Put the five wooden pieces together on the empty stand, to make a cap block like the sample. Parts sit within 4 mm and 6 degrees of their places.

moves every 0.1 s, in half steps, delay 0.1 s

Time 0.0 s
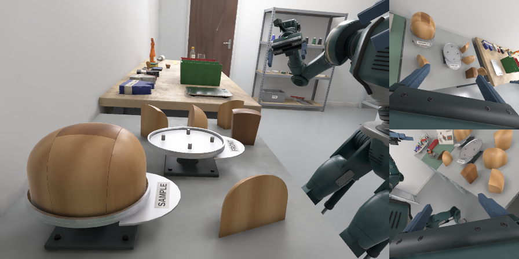C520 R583521494477556420419534547110e636543574 L564498355432559544529466590110e647525321

hold
L496508501498496500500
L490524499496492501493
L480546499492486500500
L471568499488478499492
L465582499485472496500
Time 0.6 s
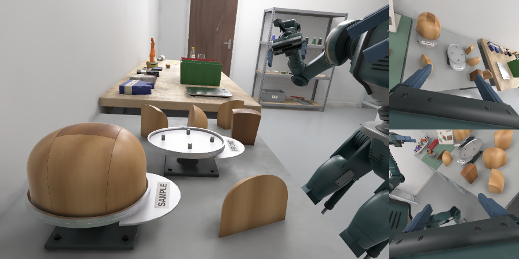C520 R583521494477556420419534547110e636543574 L561504355429560537523470592103e648527321

L463588499483468496494
L463592499483468496500
L465594499485468494494e494518507
L467594500486468492500e476522512
L467596500486468490494e462528519
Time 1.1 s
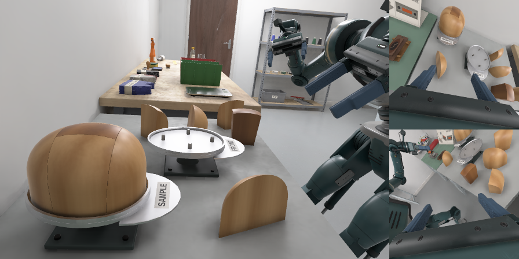C520 R583521494477556420419534547110e636543574 L551530355426567504491485598085e649532323

L467594500486468490500e456538526
L469590500488470489500e452546533
L474572497492476490500
L479550495494482492497
L485532494495488495500
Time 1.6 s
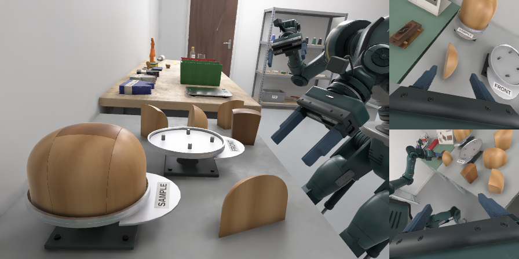C520 R583521494477556420419534547110e636543574 L543553355436573478465497594076e638542330

L489520495497494497500
L493512494499496498500
L497506497
L499502498500498500500
hold
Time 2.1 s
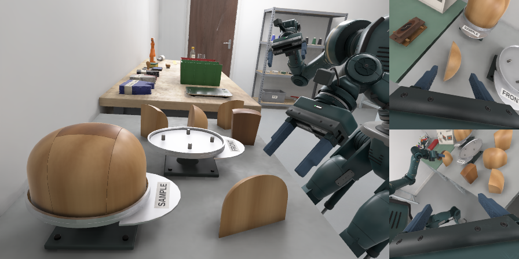C520 R583521494477556420419534547110e636543574 L540557354439574473461500592076e635544333

L500500500
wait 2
L494506499
L486516497
L477528492
L468538488
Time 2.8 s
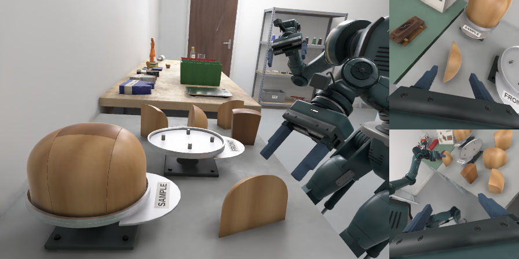C520 R583521494477556420419534547110e636543574 L539559353439574473460500592076e634545333

L463546484
L461550482
L467546485
L472538487
L478528490
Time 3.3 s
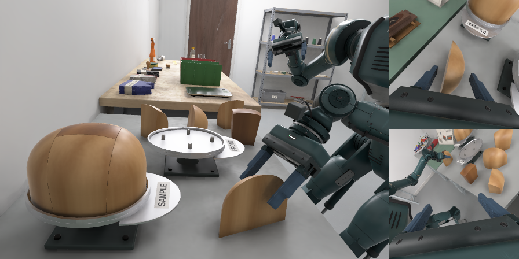C520 R583521494477556420419534547110e636543574 L529572349439575473460500592076e631548337

L483524494502498500500
L491514496
L496504499
hold
L500500500500500500460
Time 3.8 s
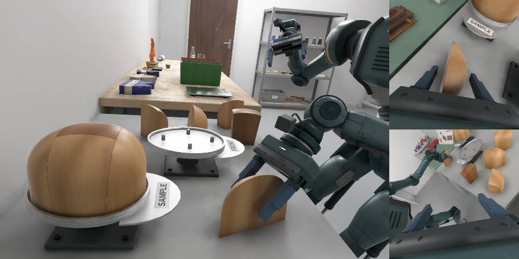C520 R583521494477556420419534547110e636543574 L526576348439575473459500591076e630550339

L500500498500500500460
L500500498500500500460
L500500500500500500460
L500502500500500500460
L500502500500500500460
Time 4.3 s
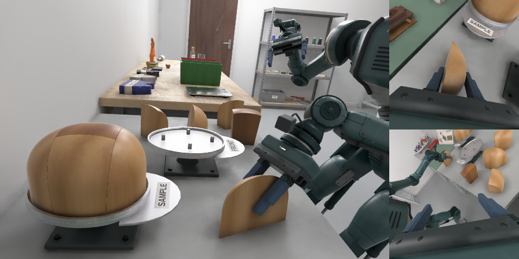C520 R583521494477556420419534547110e636543574 L526576348439575473459499591047e630550339

L500500500498500500490
L500490500498500500490
L500474500500500500490
L498442500
L500414500
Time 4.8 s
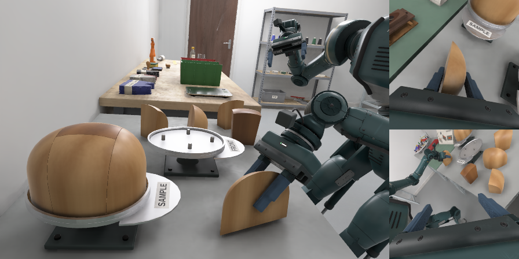C520 R583521494477556420419534547110e636543574 L526574348439575473459500591046e629549339

L500400502
L500396500
L500408500
L500428500
L500452500
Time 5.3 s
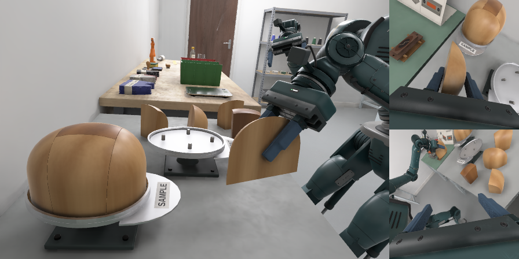C520 R583521494477556420419534547110e636543574 L526547348439575473459500591046e622541336

L500470500
L500482500
L500488500
L500494500
hold
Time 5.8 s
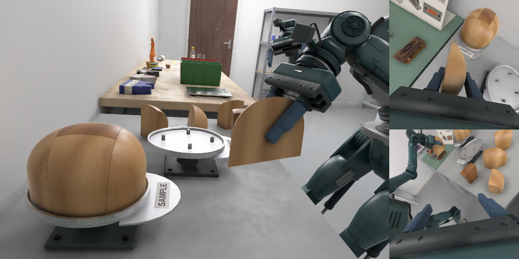C520 R583521494477556420419534547110e636543574 L526541348439575473459500591046e619538336

hold
R500498500 L500496500
R500490500e500490500 L500490500e500494502
R500478500e502478499 L502476500e501480502
R500464500e502464499 L502460500e502464500
R502452500e498452501 L500450500e498454500
R502446500e495448505 L500444502e496452499
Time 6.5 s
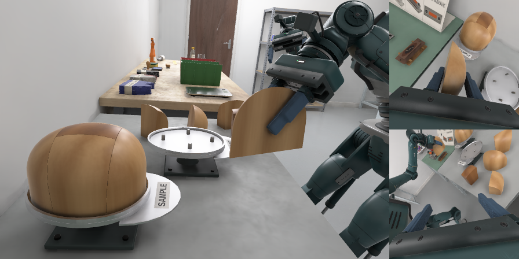C520 R583516494477556420419534547110e635539574 L526536348439575473459500591046e619534337

R500450500e495450505 L500448502e496454499
R500456500e498458501 L502454500e500458500
R500460500e500462498 L502460499e502460499
R500462500e502462499 L500460500e502460499
R500460500e500460500 L500458500e500458500
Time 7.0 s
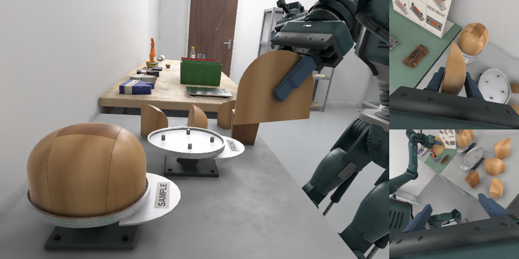C520 R583504494477556420419534547110e635526575 L526524348439575473460500591046e618522337

R500458502e500460500 L500456500e500460500
R500462500e502462499 L500462500e502462500
R500474500e510472494 L500474500e506466500
L502488500
hold
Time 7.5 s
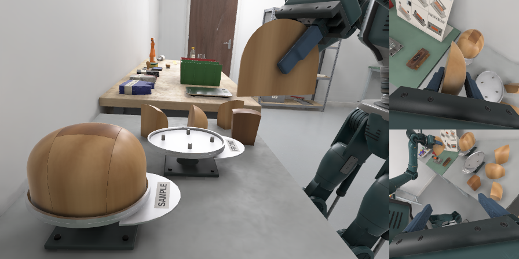C520 R583493494477556420419534547110e635516574 L525513348439575473459500591046e619511337

hold
hold
L500496500
B500500499
B504504492
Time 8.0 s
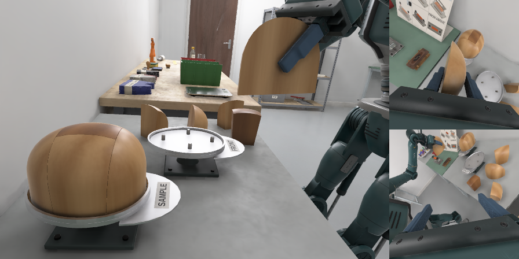C520 R583493494477556420419534547110e636515574 L526513348439575473459500591046e619510337

B510511478
B518519462
B524525450
L498500500 B528529442
R500500500 B530530438
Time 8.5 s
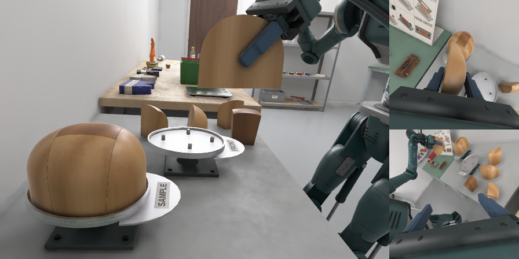C520 R581493494468556423424534556110e642515568 L509513355437575479469500595046e601510334

B530529439
B527527444
B522522454
B515516467
B508509482
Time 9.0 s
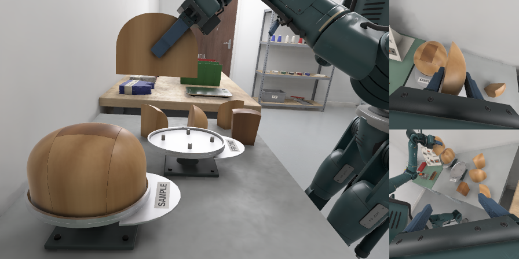C520 R577493495453556432438534571110e653515555 L477513374434575494490500599046e563510335

hold
hold
hold
hold
hold
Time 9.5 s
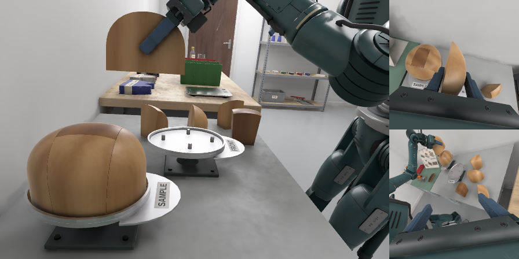C520 R578493496451556433440534572110e654515553 L473513378433575496493500600046e557510335

hold
hold
L506502503500506500500
L511510509500512500500
L517516514500522500500
L524522520500528500500
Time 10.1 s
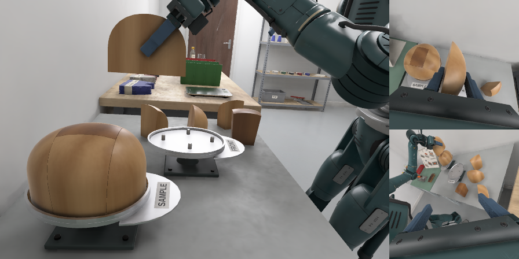C520 R577493496451556433440534572110e654515553 L474514379434575499498500600046e559511334

L528526523500532500500
L530528523500536500500
L530528523500536502500
L530528523500534502500
L530526523500534500500
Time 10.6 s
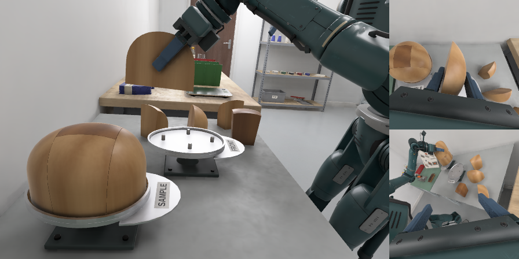C520 R577493496451556433440534572110e654515553 L482522384436574519528500596046e567513327

L533526525500536500500
L535526525500536500500
L534526523500536500500
L534526523500536500500
L534526523500534500500
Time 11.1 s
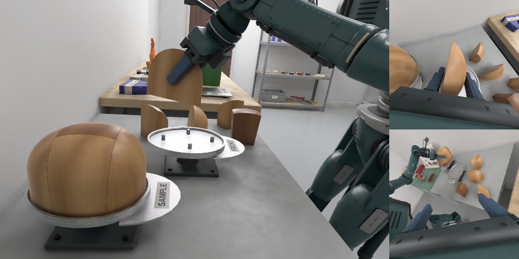C520 R577493496451556433440534572110e654515553 L490529391446574539558500581046e573512321

L534524523500534500500
L534524523500534500500
L534526521498536500500
L536526523500536500500
L536526523500536500500
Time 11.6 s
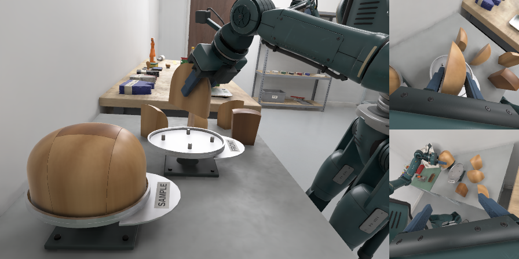C520 R577493496451556433440534572110e654515553 L500537397462575554582500558046e577512319

L536526521500534500500
L534526519500534500500
L534528519500536500500
L528528515500534500500
L521528510500530500500
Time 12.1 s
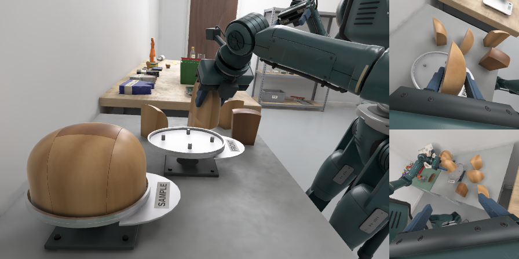C520 R577493496451556433440534572110e654515553 L509544403482575564596500527046e577514320

L513522505500522500500
L508516503500516500500
L502510500500510500500
L500506500500506500500
L502504500500504500500
